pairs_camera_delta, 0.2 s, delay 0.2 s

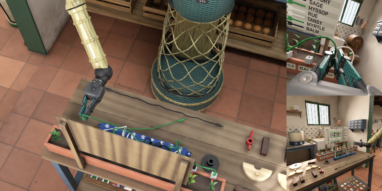R -264 82 1516, -33 83 -46, -95 -28 17, 11. Base. Camera 2308, 0 -52 -85

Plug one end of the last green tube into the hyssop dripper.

position x=-8 y=+40 z=-20 rotation rx=-0.7 ry=+0.4 rz=-0.5 grip=-5 | base forward=+0 left=+0 turn_left=+0.0
